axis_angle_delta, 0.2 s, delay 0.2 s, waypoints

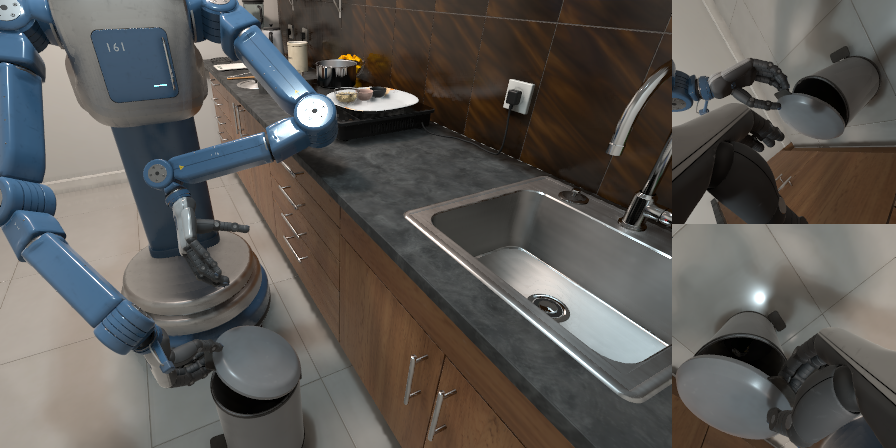R 688 1 477, -32 81 -49, -2 -53 -85, 37, tips 21 41 176, 30 101 178, 6 96 177, -18 94 173, -40 97 155. L 524 116 652, 35 80 -48, -65 58 48, 136, tips 21 15 175, 30 -147 178, 6 -149 178, -18 -150 173, -39 -143 148. Camera 1396 15 1280, -76 36 -54, 43 90 0

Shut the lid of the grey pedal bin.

right position: -0.4 -3.8 -6.5; rotation: 0.74 -0.53 -0.40 8.8; gripper: 3.5; thumb: 0.0 -0.1 0.1; index: 0.0 -0.3 0.0; middle: 0.0 -0.2 0.1; ring: 0.0 0.0 0.0; little: 0.0 0.0 0.0
left position: 0.1 0.1 0.1; rotation: 0.82 -0.04 0.57 0.7; index: 0.0 -0.2 0.0; middle: 0.0 0.0 0.0; ring: 0.0 0.0 0.0; little: -0.1 -0.4 -0.2
